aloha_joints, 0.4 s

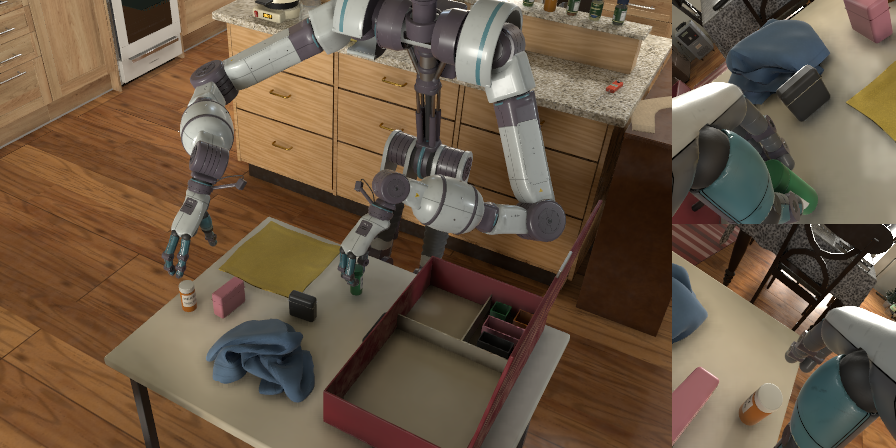R joints 59 50 -57 100 -141 66 -134, 749 -269 150, 0 0 -100, 100 0 0, 119, tips 21 -14 152, 30 130 154, 6 130 155. L joints 24 31 -40 127 8 -87 44, 521 81 84, 0 1 -100, -100 9 0, 25, tips 22 -36 153, 30 -80 155, 6 -81 154. Torso joints 553. Base. Camera 1819 787 1360, -69 -41 -60, -52 86 1
[0.423, 0.538, -0.692, 2.210, 0.141, -1.516, 0.760, 0.21, 0.022, -0.036, 0.153, 0.030, -0.080, 0.155, 0.006, -0.081, 0.154, 1.031, 0.868, -0.988, 1.737, -2.459, 1.156, -2.339, 1.00, 0.021, -0.014, 0.152, 0.030, 0.130, 0.154, 0.006, 0.130, 0.155, 0.553, 0.000, 0.000, 0.000]

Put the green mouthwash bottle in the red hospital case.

[0.426, 0.537, -0.690, 2.214, 0.145, -1.524, 0.759, 0.08, 0.023, -0.051, 0.149, 0.030, -0.071, 0.152, 0.006, -0.075, 0.152, 1.031, 0.868, -0.988, 1.737, -2.459, 1.156, -2.339, 1.00, 0.021, -0.014, 0.152, 0.030, 0.130, 0.154, 0.006, 0.130, 0.155, 0.553, 0.000, 0.000, 0.000]
